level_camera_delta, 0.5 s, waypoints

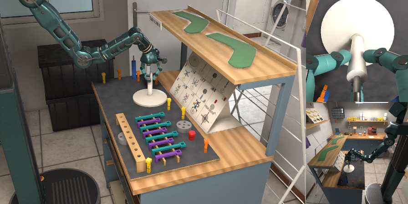R -10 704 1436, 0 100 1, -94 1 -34, 22, tips 0 -19 151, 16 9 151, -17 10 152. Base. Camera 834, 0 51 86, 100 -1 0

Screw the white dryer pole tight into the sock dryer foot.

R500501500499402500500t500499500i500500500m500500500 B500500500
